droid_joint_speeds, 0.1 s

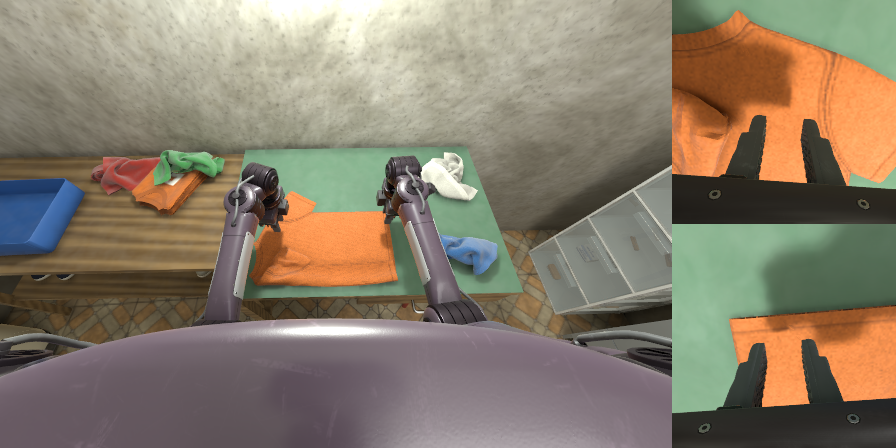R joints 17 -2 -8 78 3 -95 -86, 537 -161 61, 0 0 -100, -100 -3 0, 28. L joints 11 -3 -1 87 -20 -98 -75, 505 177 67, 0 0 -100, 99 -11 0, 28. Torso joints 799. Base. Head 0 60. Camera 122 0 733, 50 0 -87, 0 -100 0

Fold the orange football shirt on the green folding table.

[0.03, 0.03, -0.06, 0.17, 0.16, -0.20, -0.10, 0.75, 0.02, -0.06, 0.04, 0.17, 0.02, -0.20, -0.06, 0.74, -0.073, 0.000, 0.000, 0.00, 0.00, 0.00]
